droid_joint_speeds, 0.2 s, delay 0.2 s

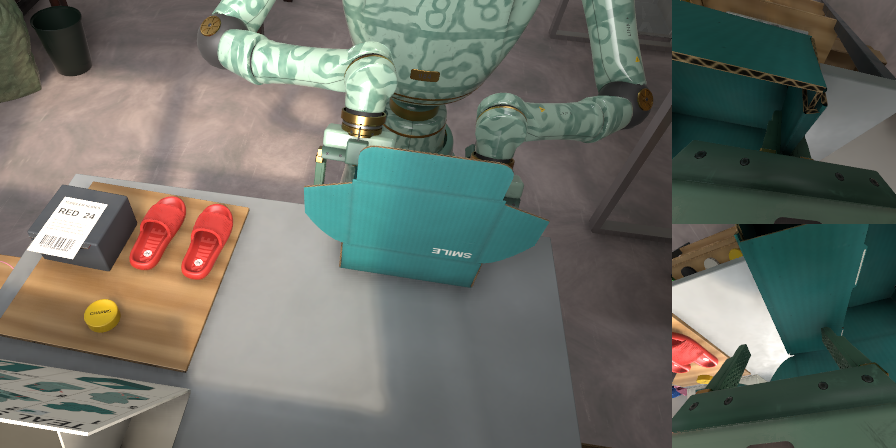R joints 63 28 -68 108 75 -116 -71, 519 -108 904, 44 -2 -90, 5 100 0, 100. L joints 46 25 -58 106 59 -109 -88, 505 111 833, 43 -1 -90, 3 100 0, 9. Torso joints 319. Base. Camera 1115 -77 1557, -64 -6 -77, -14 99 4

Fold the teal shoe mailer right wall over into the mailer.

[-0.21, 0.00, -0.10, -0.19, -0.40, 0.42, -0.21, 0.46, 0.00, 0.00, 0.00, 0.00, 0.00, 0.00, 0.00, 1.00, 0.000, 0.000, 0.000, 0.00]
